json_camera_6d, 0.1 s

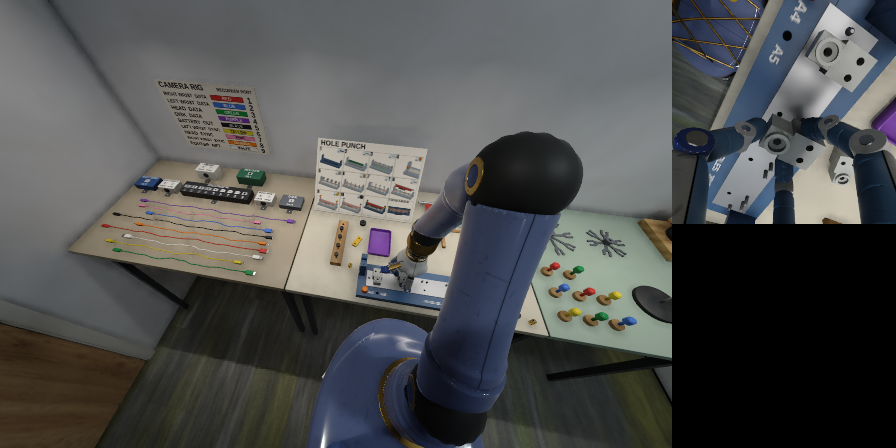R 220 174 766, 0 62 78, 16 -77 62, 34, tips 0 -25 146, 21 13 146, -22 13 146. Base. Camera 790, 0 -62 -79
{"arm": {"position": [0.220, 0.174, 0.766], "rotation": [-0.987, -0.127, 0.100, 0.162, -0.771, 0.615], "gripper": 0.034, "thumb": [0.000, -0.025, 0.146], "index": [0.021, 0.013, 0.146], "middle": [-0.022, 0.013, 0.146]}, "base": [0.000, 0.000, 0.000]}

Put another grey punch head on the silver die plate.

{"arm": {"position": [0.219, 0.175, 0.767], "rotation": [-0.985, -0.135, 0.104, 0.171, -0.776, 0.608], "gripper": 0.019, "thumb": [0.000, -0.019, 0.144], "index": [0.010, 0.008, 0.142], "middle": [-0.010, 0.008, 0.141]}, "base": [0.000, 0.000, 0.000]}
